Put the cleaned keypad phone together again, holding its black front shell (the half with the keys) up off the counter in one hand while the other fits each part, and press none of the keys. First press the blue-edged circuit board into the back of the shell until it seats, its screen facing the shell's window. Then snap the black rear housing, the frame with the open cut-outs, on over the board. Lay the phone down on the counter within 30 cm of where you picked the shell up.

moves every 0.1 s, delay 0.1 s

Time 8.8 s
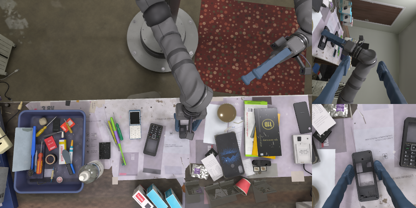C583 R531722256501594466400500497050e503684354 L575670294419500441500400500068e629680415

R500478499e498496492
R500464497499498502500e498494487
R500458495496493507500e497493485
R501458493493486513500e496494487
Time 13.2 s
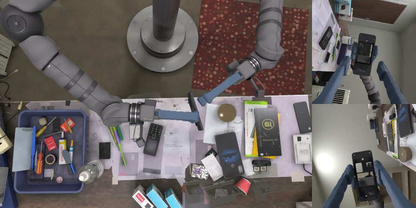C583 R533675264600500493500600500050e416636321 L539675277419500441500400500068e607683397

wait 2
L497500499
L494500498
L488500496
L484500495
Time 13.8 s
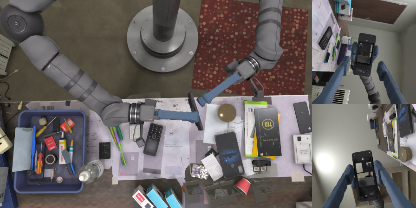C583 R532675264600500493500600500050e416636321 L537675276419500441500400500068e606683396

L482500495
L484500496
L487500497
L492500498
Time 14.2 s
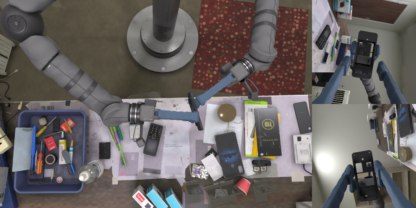C583 R533675264600500493500600500050e416636321 L533675275419500441500400500068e604683394

hold
L498500499
hold
L499500500499500500460
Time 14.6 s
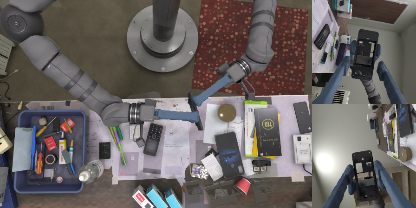C583 R532675264600500493500600500050e416636321 L531675274419500441500400500068e603683394

hold
hold
L500500500
hold
